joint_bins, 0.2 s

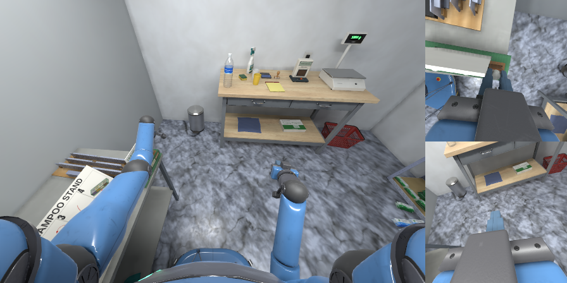R joints 12 -12 140 0 -71 0, 495 -305 1030, 83 -18 -53, -21 -98 0, 0. L joints 13 51 43 -15 -88 70, 694 417 905, 3 28 -96, 99 -12 -1, 18. Torso joints 676. Base. Camera 110 1 1601, 68 1 -74, 1 -100 0

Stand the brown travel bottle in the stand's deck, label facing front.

128 128 128 128 128 128 0 128 128 128 128 128 128 87 128 128 128 128
